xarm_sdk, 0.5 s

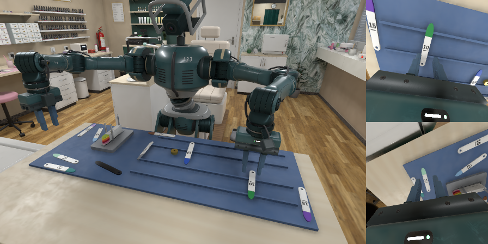R 577 -311 126, -1 0 -100, -99 14 1, 30. L 549 369 61, 0 0 -100, -5 -100 1, 30. Base. Camera 1073 310 442, -87 -25 -43, -27 96 0
right.set_servo_cartesian([577.1, -311.1, 126.0, 179.5, 0.0, -98.2])
right.set_gripper_position(232)
left.set_servo_cartesian([549.0, 369.2, 61.4, 179.7, 0.1, -3.0])
left.set_gripper_position(232)
base.move(0.0, 0.0, 0.0)

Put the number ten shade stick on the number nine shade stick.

right.set_servo_cartesian([577.0, -311.1, 126.1, 179.5, 0.0, -98.2])
left.set_servo_cartesian([551.1, 375.7, 55.1, 180.3, -0.2, -3.4])
